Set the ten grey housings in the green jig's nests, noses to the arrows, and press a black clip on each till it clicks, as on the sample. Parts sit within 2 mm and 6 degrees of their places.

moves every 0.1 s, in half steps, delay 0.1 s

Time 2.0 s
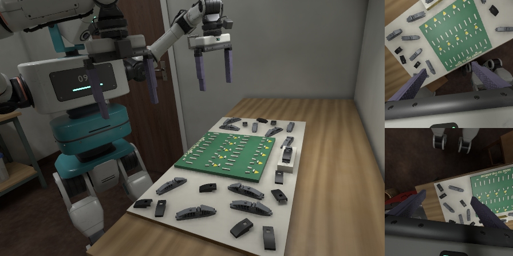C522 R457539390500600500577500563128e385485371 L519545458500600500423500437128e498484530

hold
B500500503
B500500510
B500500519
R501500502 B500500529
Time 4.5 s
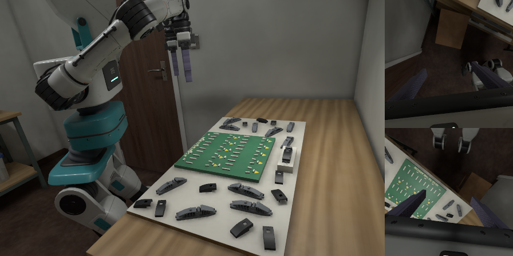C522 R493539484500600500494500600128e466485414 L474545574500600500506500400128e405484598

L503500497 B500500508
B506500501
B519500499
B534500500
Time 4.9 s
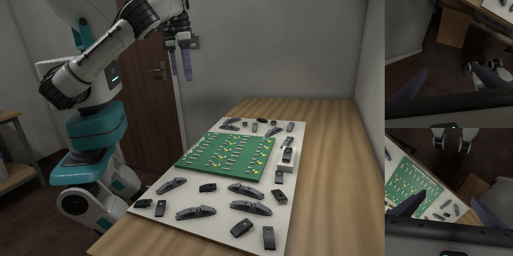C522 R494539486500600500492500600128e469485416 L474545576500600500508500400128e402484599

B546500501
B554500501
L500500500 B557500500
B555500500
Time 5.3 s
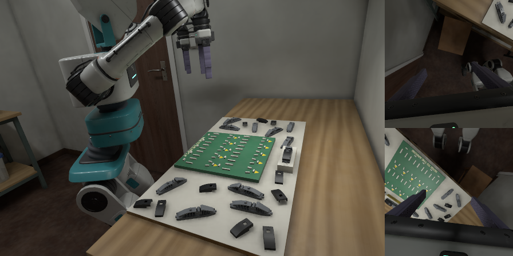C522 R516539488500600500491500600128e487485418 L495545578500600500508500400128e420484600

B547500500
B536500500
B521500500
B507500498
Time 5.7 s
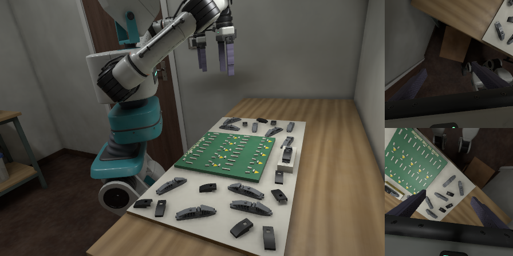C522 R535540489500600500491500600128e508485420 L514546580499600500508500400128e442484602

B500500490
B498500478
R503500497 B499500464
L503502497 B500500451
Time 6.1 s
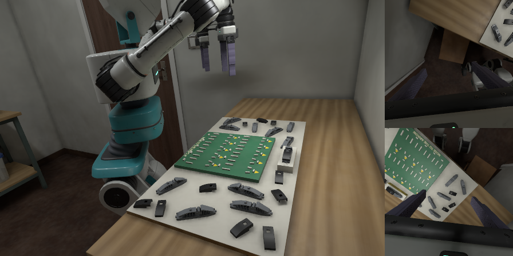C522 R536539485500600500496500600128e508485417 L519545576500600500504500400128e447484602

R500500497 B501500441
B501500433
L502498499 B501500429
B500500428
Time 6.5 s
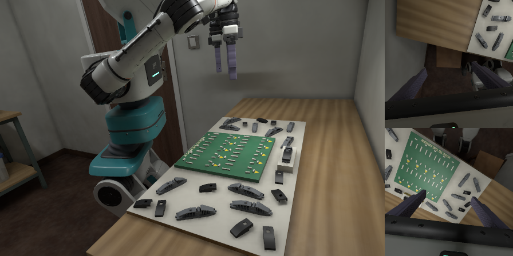C522 R535539463500600500515500599128e497485403 L536545556500600500485500401128e469484596

R499500498 B500500429
B500500433
B500500441
B500500451
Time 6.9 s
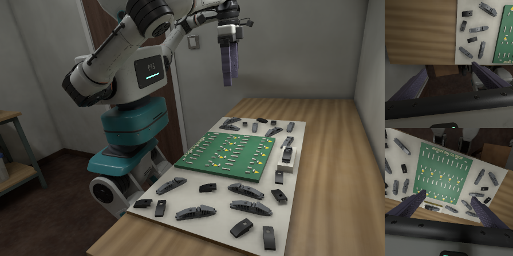C522 R530539440500600500535500594128e479485390 L551545531500600500464500407128e494484584

R500500503 B500500462
L500502503 B500500475
R501500502 B500500490
L498500504
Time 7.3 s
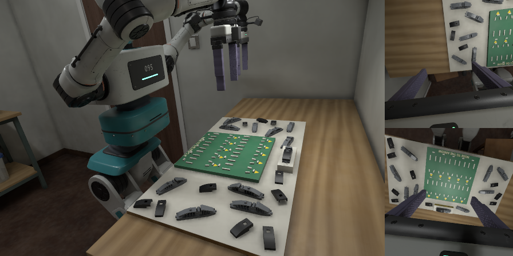C522 R526539430500600500545500589128e469485384 L556545518500600501455500411128e507484575

R500500503
L500500500
hold
hold
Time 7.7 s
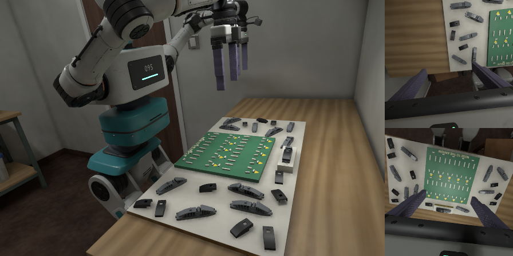C522 R526539431500600500545500590128e469485384 L556545519500600500455500410128e506484575

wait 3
L501500504500498500500
L501500510499496498500
L499502514497494500500
L497502518497492500500e488504513
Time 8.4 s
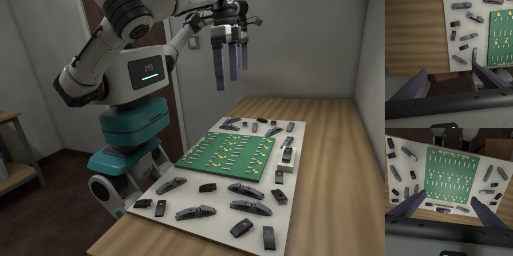C522 R526539431500600500545500590128e469485384 L556545520500600500457500410128e506485576

L497504521497492500500e483504515
L497506524496490501500e483510520
L497508527496488501500e483516523
L495510528494488500500e480518526
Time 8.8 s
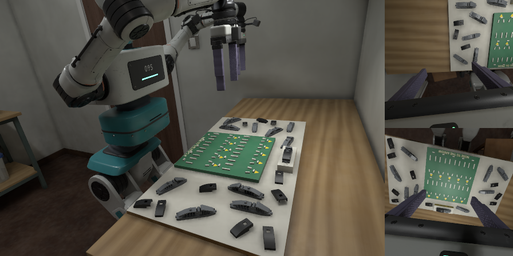C522 R526539431500600500545500590128e469485384 L555546524500600497463497407128e503487580

L493512528493488501500e478524527
L490516525491486502500e480526526
L490520522491486505500e483530526
L489524518491488505500e487536525
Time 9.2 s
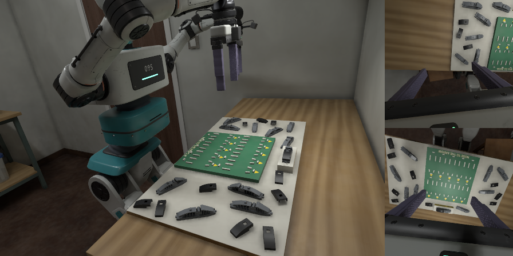C522 R526540431500600500545500590128e469485384 L554549529500600492471492405128e498492586

L486528512488488505500e484540525
L486530505488490505500
L486530496487492506500
L485532486488494508500e500550516
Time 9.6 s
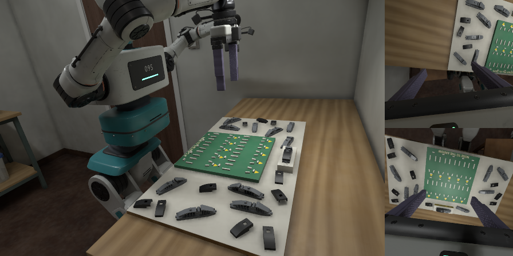C522 R526539431500600500545500590128e468485384 L551555533498598482481482403128e495501592

L483534478488498508500e508556512
L482534468488500508500e508552509
L483530459488502508500e515550502
L483528454488504508500e523554499
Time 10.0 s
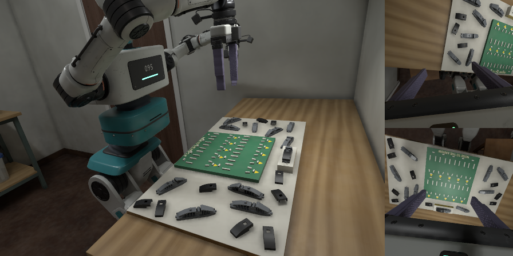C522 R526539431500600500545500590128e469485384 L547562528493596472485471405128e496512594

L482524446490508506500e527548492
L481520442491510505500e531538486
L478518439494512505500e535536482
Re500496500 L478512439496514501500e538528477
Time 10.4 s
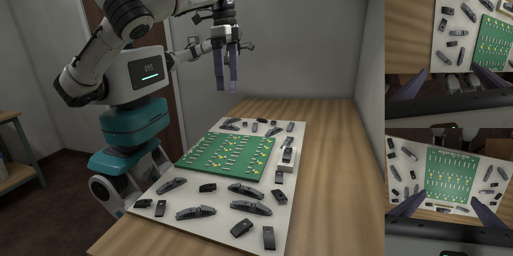C522 R526539431500600500545500590128e469485384 L543568516486593465482463409128e502523592

Re498498501 L478508439497516500500e538516474
L478504442500516500500e543510473
L478504445502516499500e542502469
Re502504499 L478502450505516496500e539494468
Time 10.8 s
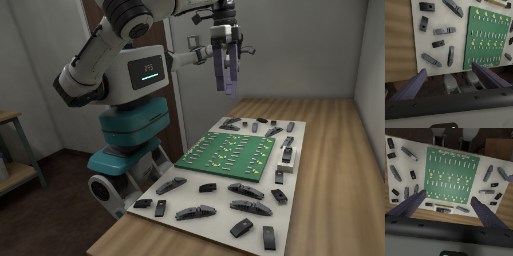C522 R526540431500600500545500590128e468484384 L539570503482592466472462412128e511527586

L479500458506516495500e539488468
Re500504500 L481498463508514493500e535482467
Re500500500 L484500469509514492500e530474468
L486498475511514491500e528468468
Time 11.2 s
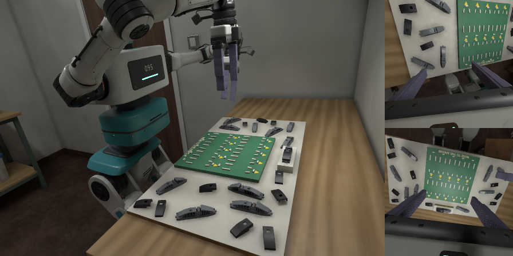C522 R526539431500600500545500590128e469485384 L534570493481594473460467414128e519525579

L488498484513512491500e525468470
L491498489513510491500e520466472
L493498492512508489500e514466477
L498498494511506488500e511468479
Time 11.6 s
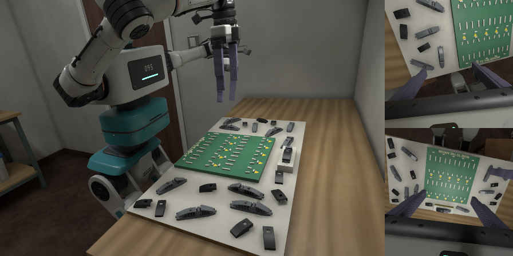C522 R526539431500600500545500590128e469485384 L531570489486598484450479416128e525518572

L499498498511506491500e508468482
L500498503511506491500
L501496504511504491500e504472486
L504496505509502492500e501470489
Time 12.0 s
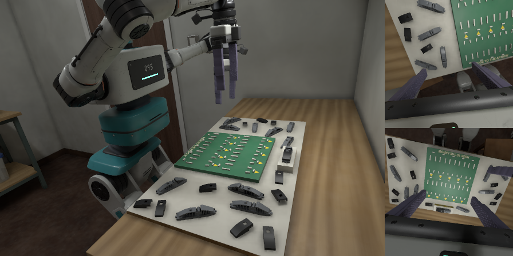C522 R526539431500600500545500590128e469485384 L531569489494600493445490417128e527511568

L504496505508502493500
L501498504506502495500e501482492
L501500504505500496500e498482494
L501498502503500497500
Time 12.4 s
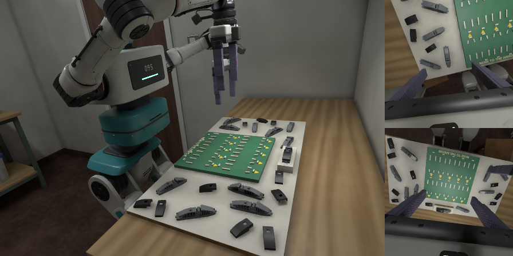C522 R526539431500600500545500590128e469485384 L532569490499600499443498418128e527506566

hold
hold
hold
R499508493500500500460 L500506500500500500460
R498518480500502500460 L500514500500500500460
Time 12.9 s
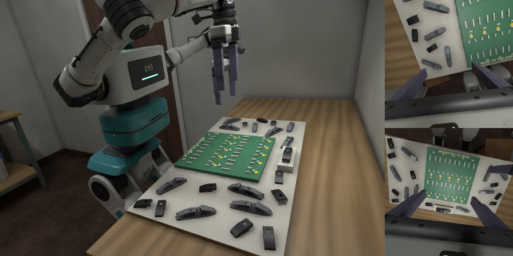C522 R526539431500600500545500590128e469485384 L532568490500600500443500418128e527504565

R498536459500504500460 L500530500500500500460
R498552440500506500460 L500544500500500500460
R496564426500506500460 L500556500500500500460
R497572418500506500460 L500562500500500500460
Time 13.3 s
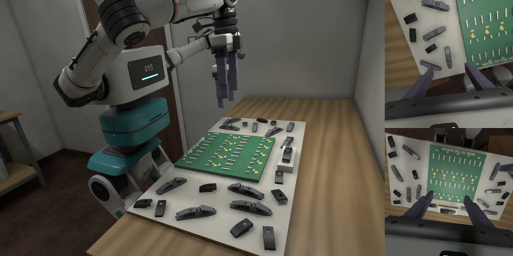C522 R526547422500600500547500588079e467489377 L532575490500600500443500418082e528507565

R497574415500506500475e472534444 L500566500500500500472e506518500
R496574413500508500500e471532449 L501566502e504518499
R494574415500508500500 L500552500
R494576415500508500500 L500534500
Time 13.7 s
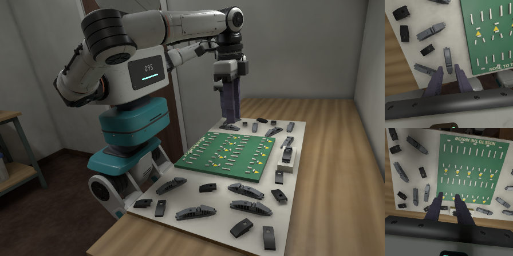C522 R525561406500600500551500586034e461497364 L532587490500600500443500418033e529511564

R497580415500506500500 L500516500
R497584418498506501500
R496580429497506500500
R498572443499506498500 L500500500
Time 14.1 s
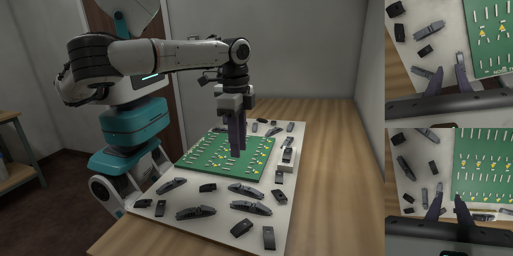C522 R524581385500600500556500583034e455507356 L532594490500600500443500418033e530513564

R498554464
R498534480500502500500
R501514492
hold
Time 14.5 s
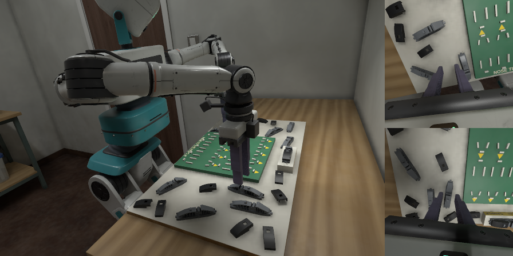C522 R523593376500600500558500581034e453513353 L532594490500600500443500418033e530513564

hold
hold
hold
L474502483500488500495
R500500500 L448504466498478501500
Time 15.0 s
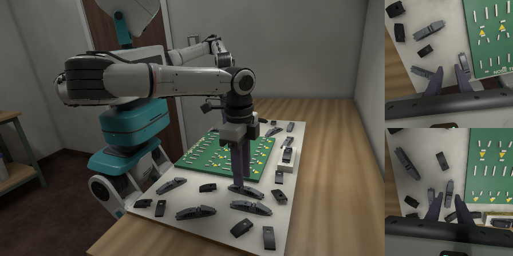C522 R523593376500600500558500581034e453513353 L531594490500600500445500417033e530513564

L443506462500476500500
L454506469500480500500
L473512481498488501500
L492522494e503500492
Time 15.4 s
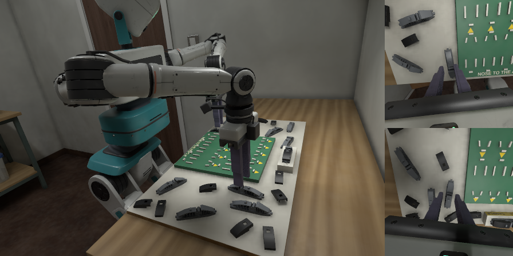C522 R523594376500600500558500581034e453513353 L520595483500600500458500409028e534512555

Re501492502 L500528500e502506496
L500526500
L500522500
L501518502
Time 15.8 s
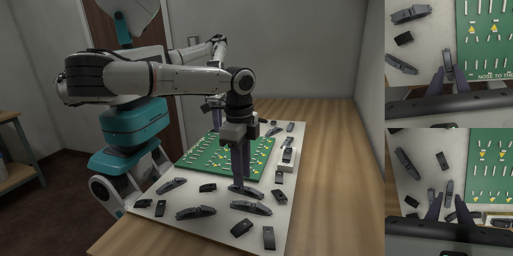C522 R523593376500600500558500581034e453512353 L520600482500600500459499409028e535513554

L501520502
L501522502502500499473
hold
hold
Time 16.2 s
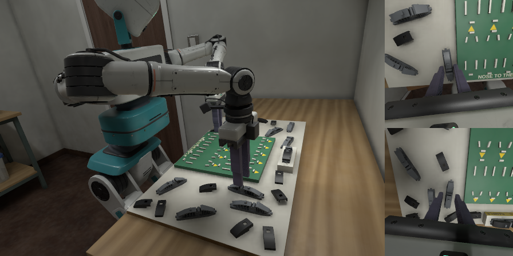C522 R523593376500600500558500581034e453512353 L520600482500600498459498409027e535514555

hold
hold
L505512509
L505500509
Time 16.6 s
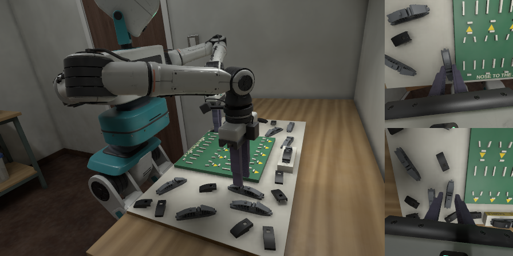C522 R523593376500600500558500581034e453512353 L519600481499600497459497409018e535514554

L504482507
L501460502
L500450494500508500500
L504454489500522500500
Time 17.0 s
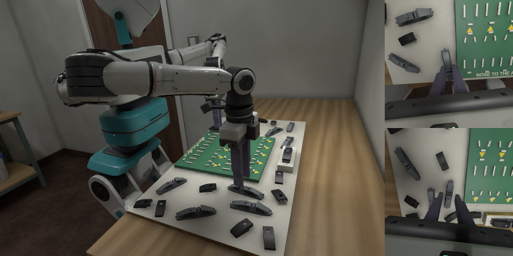C522 R523593376500600500558500581034e453512353 L520595482500600499459499409018e535512554

L510466472500544500500
L514476458500566500500e511482458
L515486447500582500500e515486447
L518492442500592500500e517496440
